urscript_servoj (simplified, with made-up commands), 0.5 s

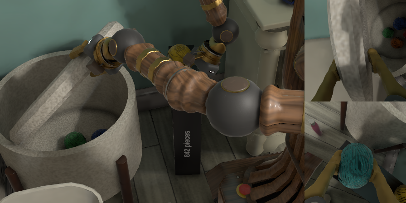R joints 102 36 -5 128 -27 58 148, 321 -339 362, 56 8 -82, 25 -96 8, 46. L joints 86 -18 79 49 73 31 -46, 572 -273 571, 47 -62 -63, -60 30 -74, 50. Torso joints 19. Camera 508 585 1281, -7 -70 -71, -98 16 -6
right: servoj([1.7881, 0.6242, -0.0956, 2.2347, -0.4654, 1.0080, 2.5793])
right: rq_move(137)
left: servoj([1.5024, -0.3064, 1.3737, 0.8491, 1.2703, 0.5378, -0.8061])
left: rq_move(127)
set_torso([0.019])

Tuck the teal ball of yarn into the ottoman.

right: servoj([1.9722, 0.6103, -0.1162, 2.1793, -0.4802, 0.8905, 2.5969])
right: rq_move(138)
left: servoj([1.5020, -0.3039, 1.3626, 0.8505, 1.2230, 0.5129, -0.7544])
left: rq_move(136)
set_torso([0.021])
